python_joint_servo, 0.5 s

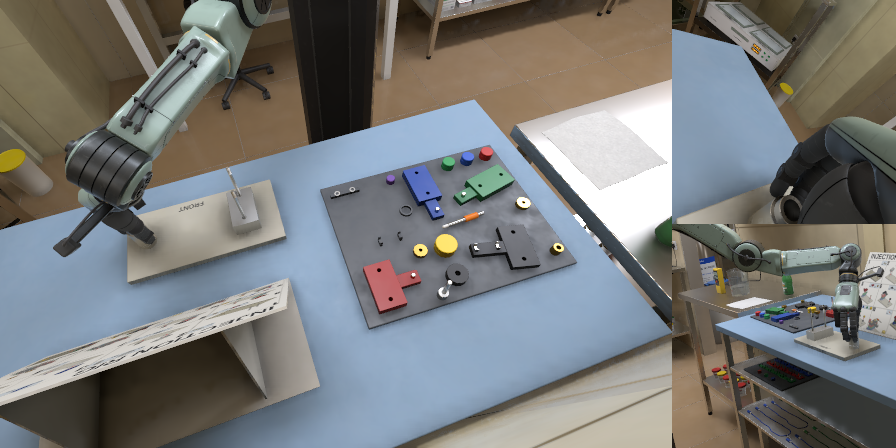R joints 7 44 45 -36 -99 104, 691 -202 64, -1 1 -100, -40 -92 0, 36, tips 18 29 149, 31 84 150, 8 84 150, -13 51 70. Torso joints 751. Base. Camera 936 246 600, -51 -14 -85, -20 98 -4
arm.servo_j([0.128, 0.762, 0.790, -0.620, -1.730, 1.807])
arm.gripper.move(0.036)
arm.move_thumb(0.018, 0.029, 0.149)
arm.move_index(0.031, 0.084, 0.150)
arm.move_middle(0.008, 0.084, 0.150)
arm.move_ring(-0.013, 0.051, 0.070)
torso.move(0.751)
base.move(0.000, 0.000, 0.000)

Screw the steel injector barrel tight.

arm.servo_j([0.144, 0.534, 1.201, -0.616, -1.553, 1.264])
arm.move_thumb(0.018, 0.028, 0.149)
arm.move_index(0.031, 0.085, 0.150)
arm.move_ring(-0.013, 0.048, 0.080)
